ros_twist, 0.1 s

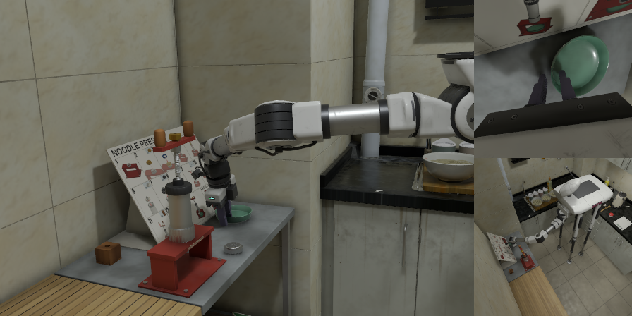R 855 -183 22, 1 -27 -96, 0 -96 27, 24. Base. Camera 276 956 501, 41 -88 -23, -91 -42 -4

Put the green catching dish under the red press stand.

twist: {linear: {x: 0.000, y: 0.000, z: 0.000}, angular: {x: 0.00, y: 0.00, z: 0.00}}
gripper: {position: 0.000}
cmd_vel: {linear: {x: 0.000, y: 0.000}, angular: {z: 0.00}}
